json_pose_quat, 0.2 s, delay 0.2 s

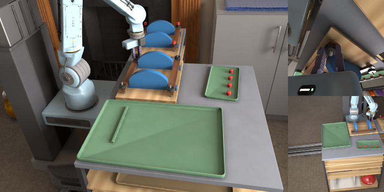R 321 190 58, 0 0 -100, 64 77 0, 25. Base. Camera 638 -971 654, -21 79 -58, 98 21 -6
{"arm": {"position": [0.321, 0.190, 0.058], "rotation": [0.002, -0.340, -0.940, 0.001], "gripper": 0.025}, "base": [0.000, 0.000, 0.000]}

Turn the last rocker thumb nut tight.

{"arm": {"position": [0.327, 0.179, 0.057], "rotation": [0.002, -0.699, -0.715, -0.001], "gripper": 0.000}}
